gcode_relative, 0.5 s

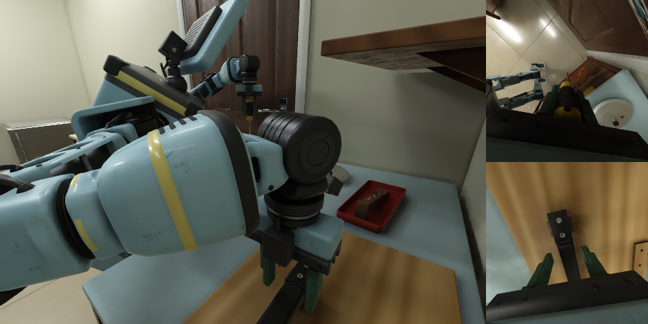R 338 -540 77, 0 0 -100, 68 -73 0, 54. L 428 253 229, -2 -1 -100, 97 -24 -1, 33. Base. Camera 248 -761 349, 13 93 -33, 99 -15 -3

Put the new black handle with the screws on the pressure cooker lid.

T1 G91 G1 X0.1 Y0.3 Z-19.5 A0.0 B0.3 C0.2 S54.4
T2 G91 G1 X0.0 Y0.0 Z0.0 A0.0 B0.0 C0.0 S0.0
